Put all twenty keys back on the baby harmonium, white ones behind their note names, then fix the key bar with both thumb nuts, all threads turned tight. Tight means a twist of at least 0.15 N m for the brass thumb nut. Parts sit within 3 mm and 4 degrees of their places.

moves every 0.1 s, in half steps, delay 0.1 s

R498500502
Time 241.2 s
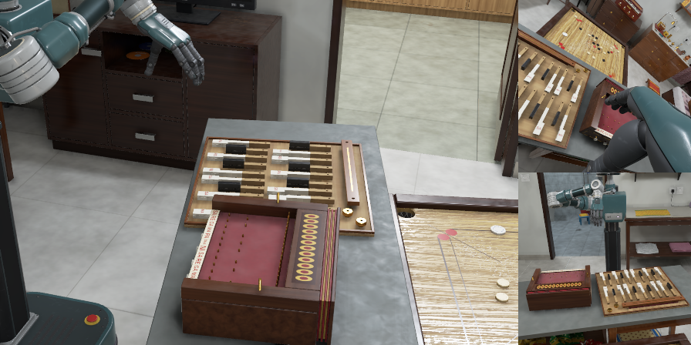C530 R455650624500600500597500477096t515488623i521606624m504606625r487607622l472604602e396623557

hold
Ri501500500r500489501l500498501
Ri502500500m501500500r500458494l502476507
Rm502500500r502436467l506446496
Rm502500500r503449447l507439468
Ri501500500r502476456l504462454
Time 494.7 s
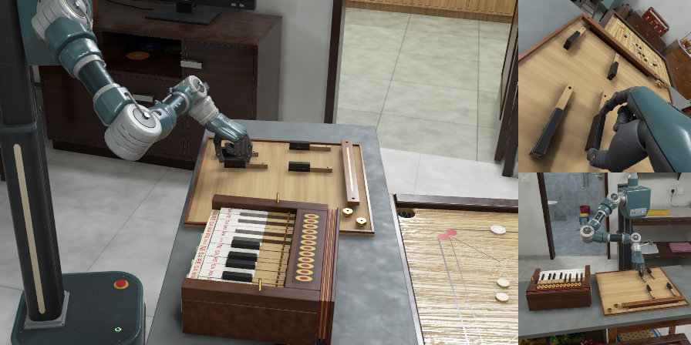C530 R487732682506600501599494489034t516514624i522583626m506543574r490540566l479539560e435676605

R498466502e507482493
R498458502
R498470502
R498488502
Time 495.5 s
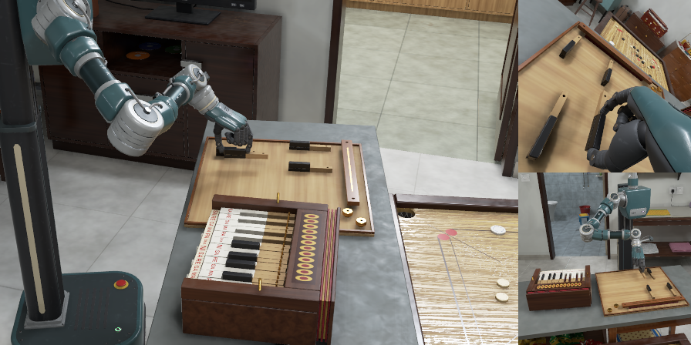C530 R487724682506600501599494489034t516514624i522583626m506543574r490540566l479539560e436673604

R499450482502500500500
R501450459
R505450432502502502500
R506454416504502501500
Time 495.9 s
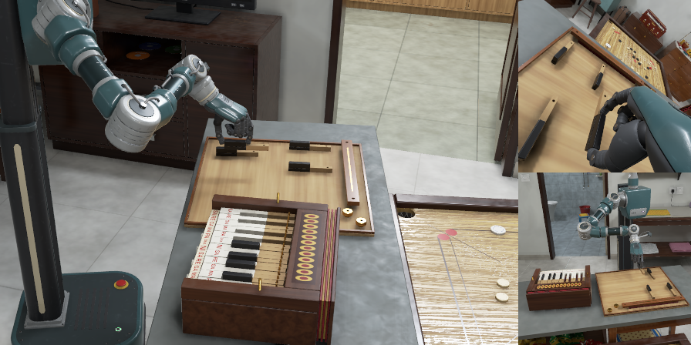C530 R487714676506600502599494489034t516514624i522583626m506543574r490540566l479539560e432666596

R506456406504502499500
R506458402504504499500
R506458402504504499500
R508458401504502499500
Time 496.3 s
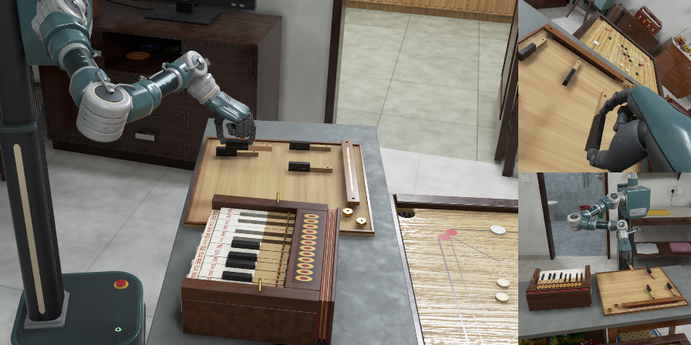C530 R489705656506600505599495486034t516514624i522583626m506543574r490540566l479539560e418651583

R507460399504502499500
R507462399504504499500
R507468397504504499500
R507474395504502499500
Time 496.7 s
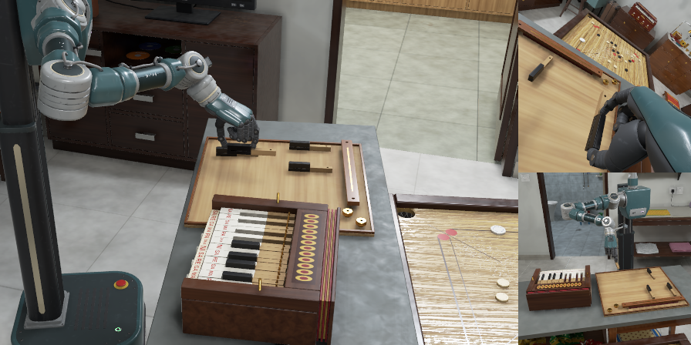C530 R491697634506599508599495484034t516514624i522583626m506543574r490540566l479539560e402636577

R506484393504502499500
R506490393504504499500e450466494
R506496393504504501500
R508498393504504499500
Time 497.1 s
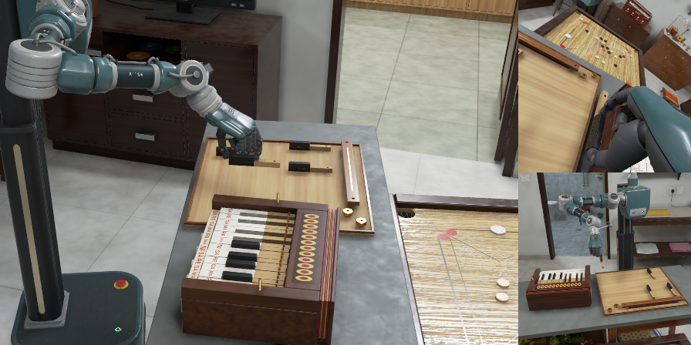C530 R494695611506599511598496482034t516514624i522583626m506543574r490540566l479539560e392628575

R506500393504502499500
R506498393504502499500
R506498393504504499500
R507502395504504499500
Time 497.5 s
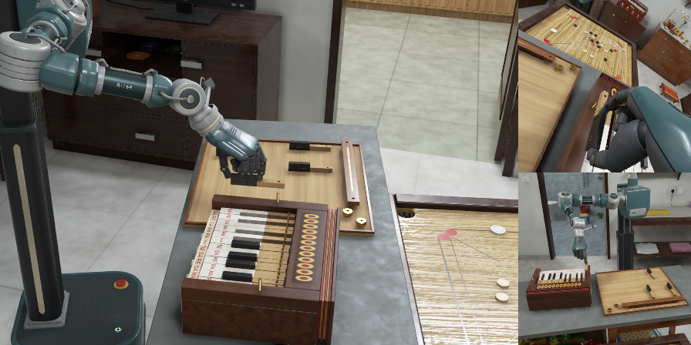C530 R496695588507599515598496479034t516514624i522583626m506543574r490540566l479539560e389626576

R506512404504502499500
R504520414504502499500
R503530433
R502538453
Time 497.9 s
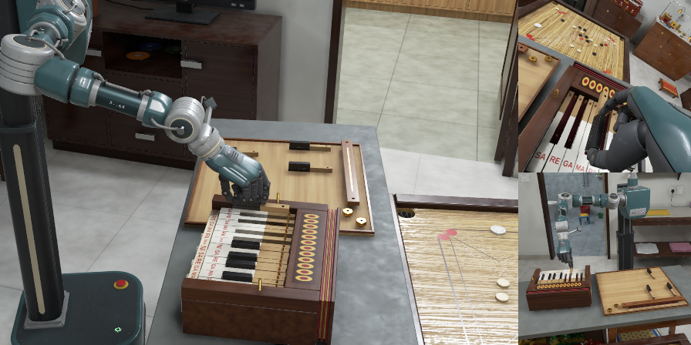C530 R498698567507598518597497477034t516514624i522583626m506543574r490540566l479539560e392629575

R501536469500500500500
R499528482
R497514492
hold
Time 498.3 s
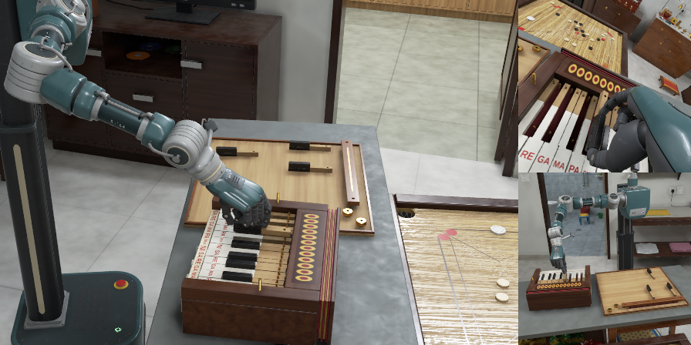C530 R499705561507598519597497477034t516514624i522583626m506543574r490540566l479539560e395632576

R498498502
hold
hold
hold
hold
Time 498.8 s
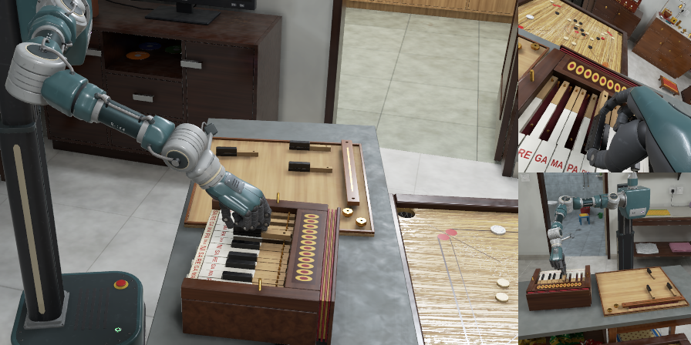C530 R499706561507598518597497477034t516514624i522583626m506543574r490540566l479539560e396632576

R497496505
R497496505
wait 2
R497500505
R497504507
R497504505500502500500
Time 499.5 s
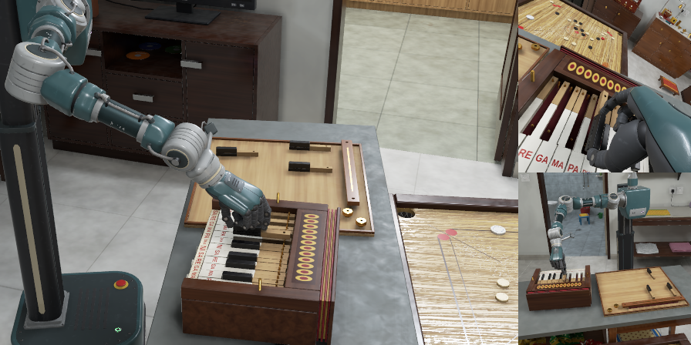C530 R499706561507598518597497477034t516514624i522583626m506543574r490540566l479539560e395632576

R498504502
R500504502500500500500
R500504502
R498502502
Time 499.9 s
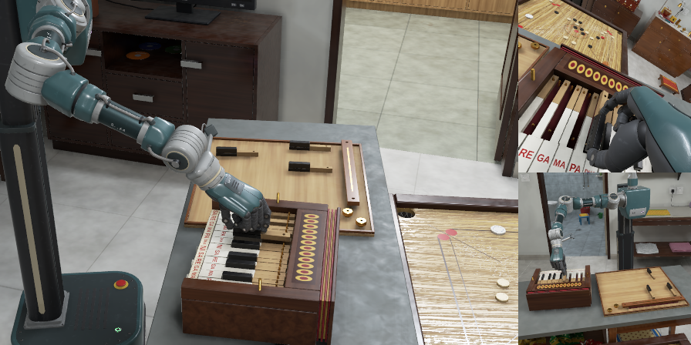C530 R499707561507598519597497476034t516514624i522583626m506543574r490540566l479539560e396632576

R496502503
hold
hold
hold
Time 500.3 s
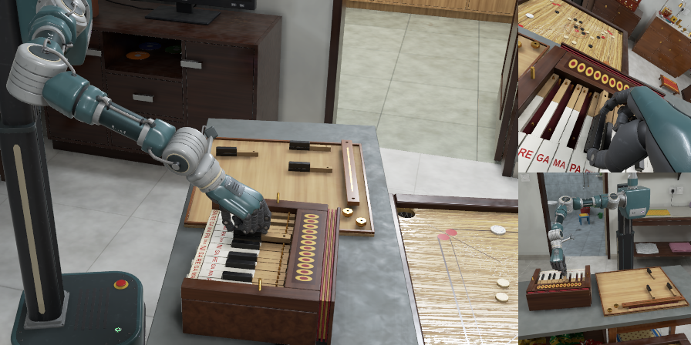C530 R499708561507598519597497476034t516514624i522583626m506543574r490540566l479539560e396632576

R497502505501502496500
R497504505501504494500
R496502501499498494500
R498500498499492496500
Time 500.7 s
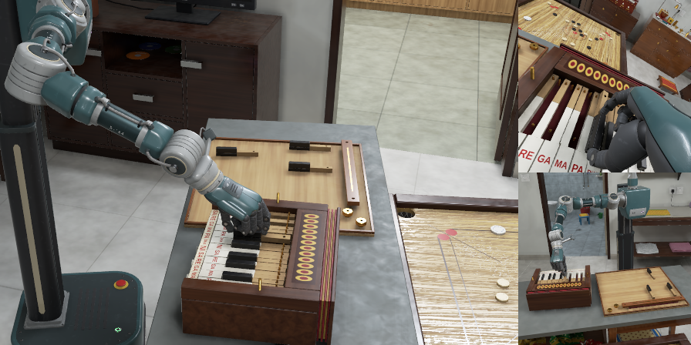C530 R499709561510598519597494476034t516514624i522583626m506543574r490540566l479539560e395632576

R498498498500492498500
R498498500500494500500
hold
R498498502500500498500
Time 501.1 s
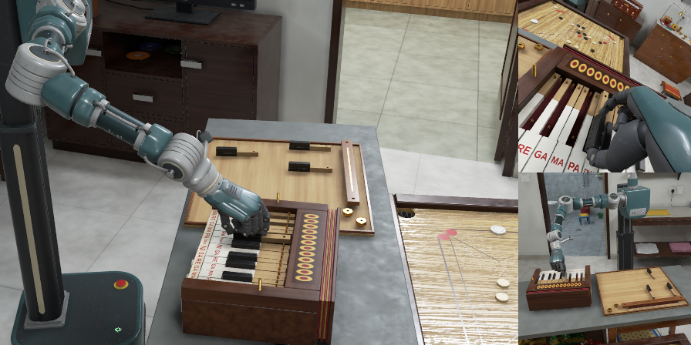C530 R499709560510598519598494480034t517514624i522583626m506543574r490540566l479539560e396632576

R497498507500506498500
R498498511500510500500
R498498511500508498500
hold
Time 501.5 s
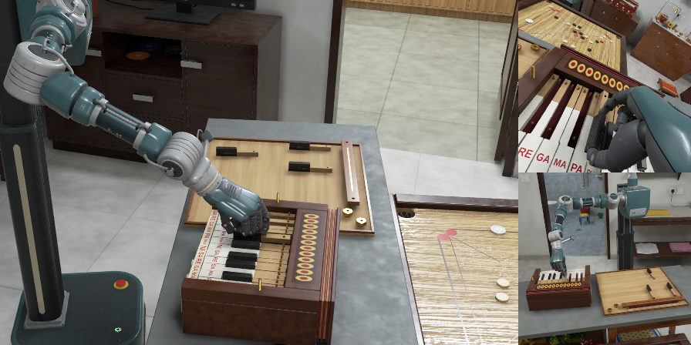C530 R499709561512597519597493475034t516514624i522583626m506543574r490540566l479539560e395631576

R496500501500498498500
R497500496500492498500
R497500496500490498500
hold
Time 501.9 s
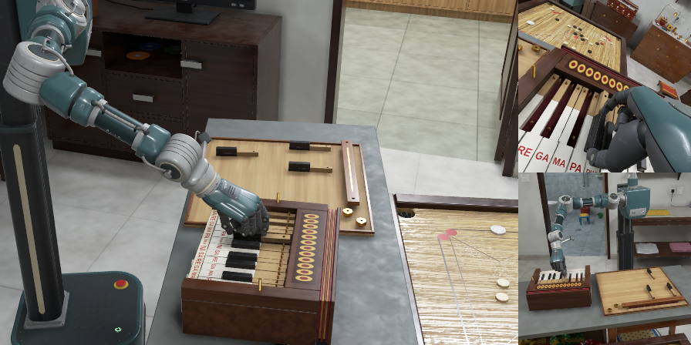C530 R498710560513597519597491479034t517514624i522583626m506543574r490540566l479539560e395632576

R496500503495498497500
R497502507491502495500
R498502512484504503500
R500500514481506509500
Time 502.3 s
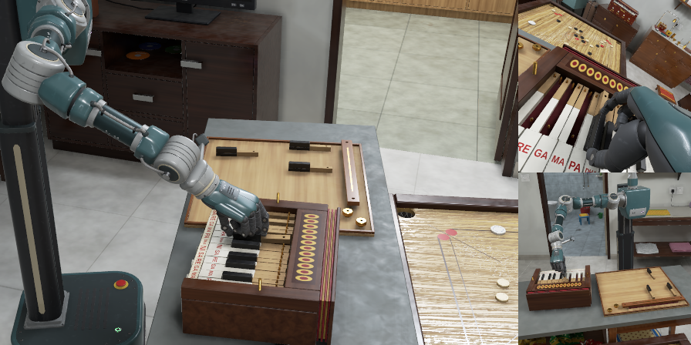C530 R498710561513598513597489480034t517514624i522583626m506543574r490540566l479539560e395631576

R502500514484506511500
R502504512488504512500
R501506506493502509500
R500502502499500506500
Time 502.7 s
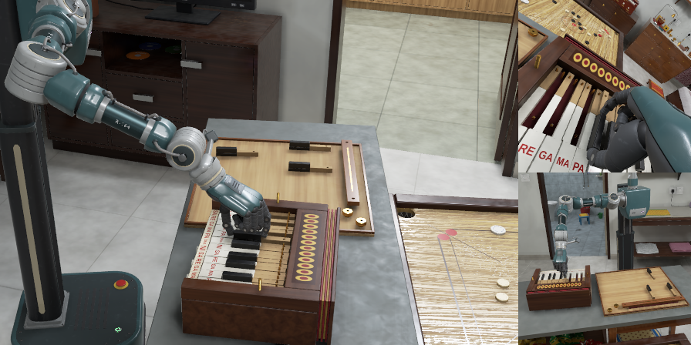C530 R499711562506600504597495477034t516514624i522583626m506543574r490540566l479539560e396632576

hold
hold
hold
Rt500504500i500496500
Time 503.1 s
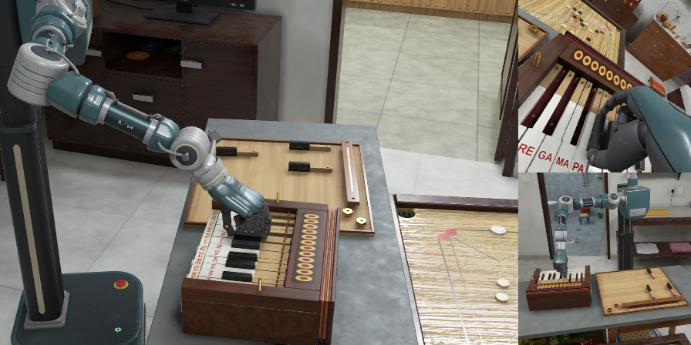C530 R499711562505600504597496478034t516514624i522583626m506543574r490540566l479539560e397632576

Rt500499500i500499500
R498496502i500501500
R496492503t500499500i500502500
R497480505t500498500i500503500
R499470508t500497500i500503500
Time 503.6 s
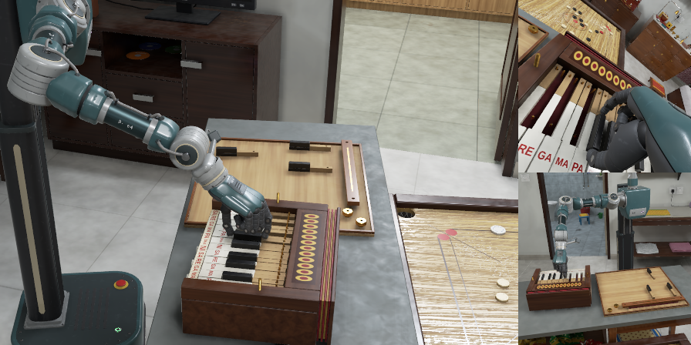C530 R499711562505600504597496478037t516512624i522585626m506543574r490540566l479539560e396632576

R504456526t500491500i498507500
R510448549t499492500i495505500
R519454576498498500500i495503500
R524468593i496500500
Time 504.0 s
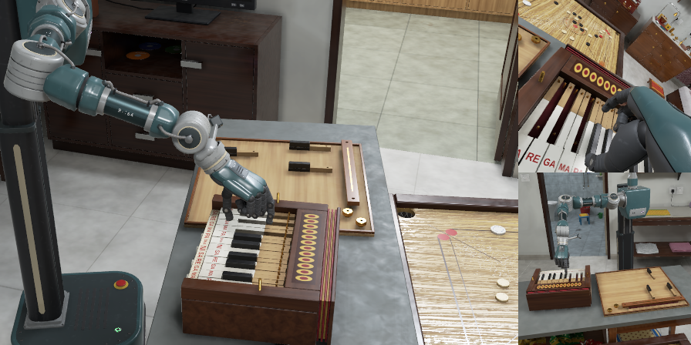C530 R501701569505600504597496478048t516505624i519591626m506543574r490540566l479539560e395630576

R527484603500496498500
R528494607500496498500
R528498607i499500500
R528500607498498500500
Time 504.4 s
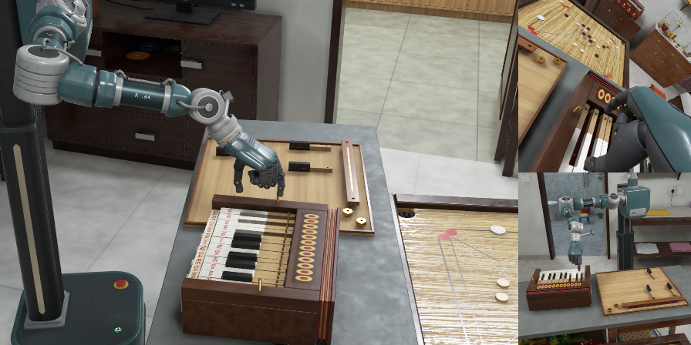C530 R506698590505600503598495480049t515503624i516591626m506543574r490540566l479539560e401635576

R528498607498496500500
R526500609
R526502609500498500500e558538521
R526508607498496498500
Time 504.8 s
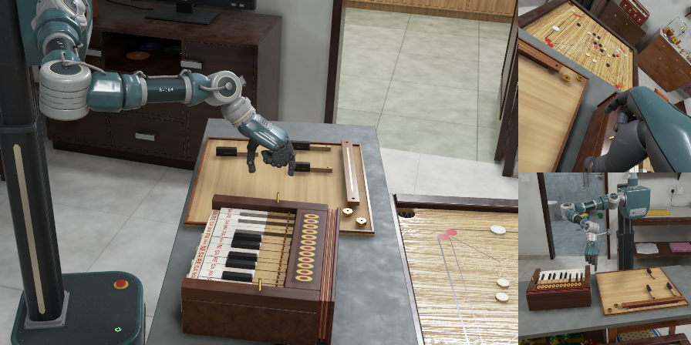C530 R513698613505600502598496482049t515503624i515591626m506543574r490540566l479539560e413644580

R528512605
R526522605
R525528603500498500500
R525534601500496500500
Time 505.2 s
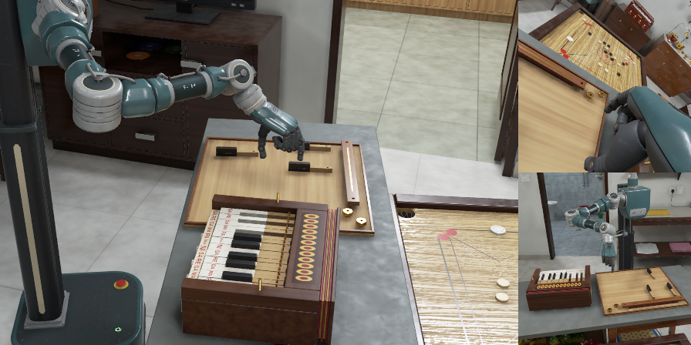C530 R519702635506600501599495484049t515503624i515591626m506543574r490540566l479539560e427654588

R525536599498496500500
R525538599e561538559
R525538599498498498500
R525536599500496498500
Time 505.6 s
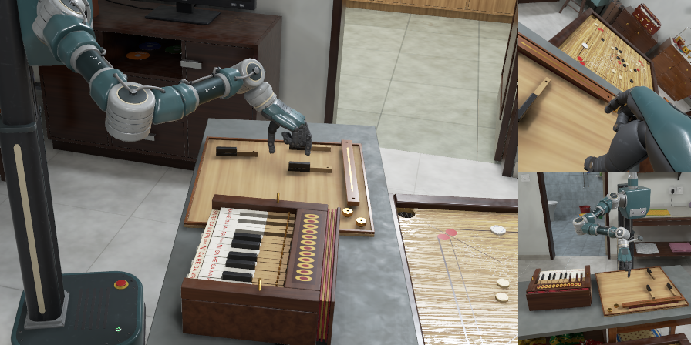C530 R524710656505600501599495486049t515503624i515591626m506543574r490540566l479539560e440663601

R522538596500496498500
R521538588
R516540572498498500500
R511540555
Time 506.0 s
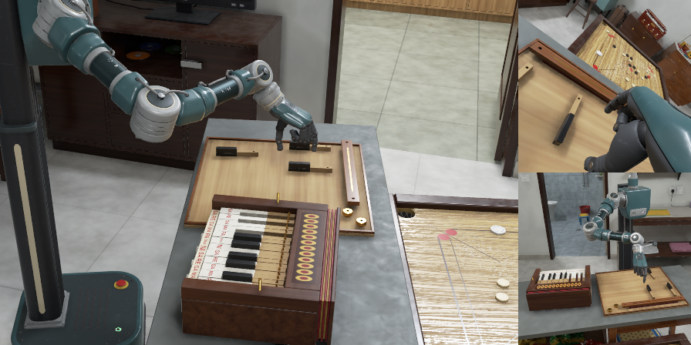C530 R530718676506600500599494488049t515503624i515591626m506543574r490540566l479539560e448670615

R505538530
R500532512e502510512
R498518502
R498504500
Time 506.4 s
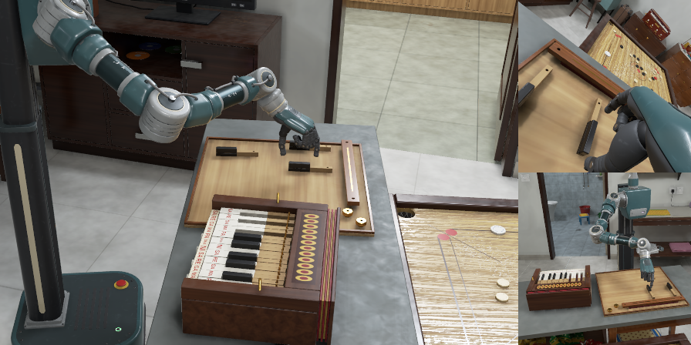C530 R531726681505600500599495489049t515503624i515591626m506543574r490540566l479539560e450673619

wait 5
R498500500
hold
hold
hold
R498508500502500498500
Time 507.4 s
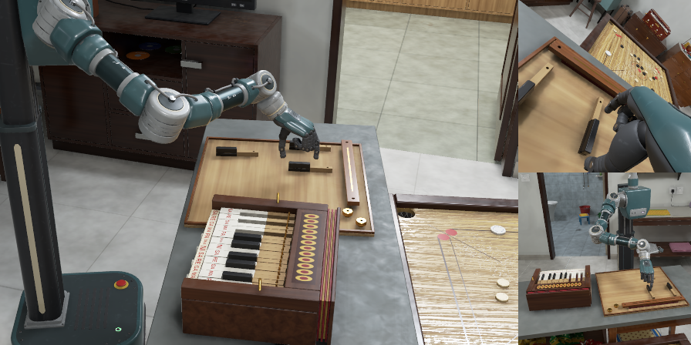C530 R531726681505600500599495489049t515503624i515591626m506543574r490540566l479539560e449673619

R500518500
R500524500502500500500
R498524502
R498516502502500500500
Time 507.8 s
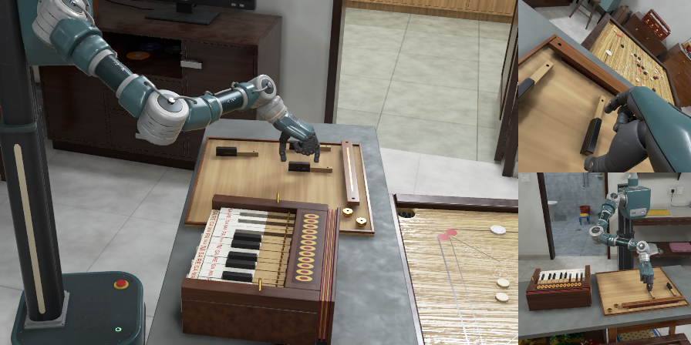C530 R532730681506600501599494489049t515503624i515591626m506543574r490540566l479539560e448675620

R498508502
hold
hold
hold
